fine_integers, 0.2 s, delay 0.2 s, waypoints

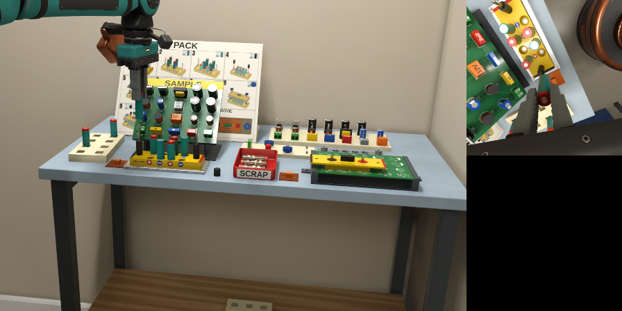R 555 -181 1032, 1 1 -100, -96 27 -1, 17. Camera -696 -525 1312, 94 9 -32, 10 -99 3
55458,-18053,103163,-18857,24966,-2,1665

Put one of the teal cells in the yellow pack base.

54991,-20671,101721,-19667,24477,-82,0
